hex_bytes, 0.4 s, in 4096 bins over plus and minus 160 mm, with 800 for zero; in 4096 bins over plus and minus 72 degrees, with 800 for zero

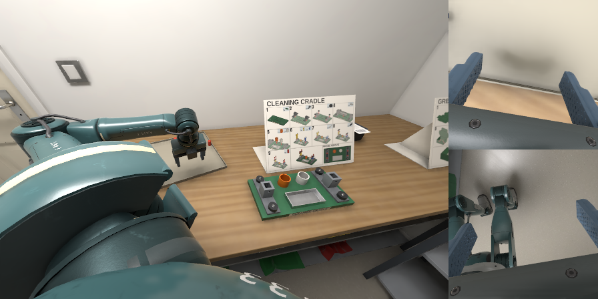R 435 146 -134, 0 100 0, 65 0 -76, 110. L -134 393 449, -13 95 29, 91 0 41, 85. Base. Head 49 37. Camera 467, 0 60 80, 100 0 0

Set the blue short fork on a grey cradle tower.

8008008008008008000009492D38F28058EC808398800800800800800
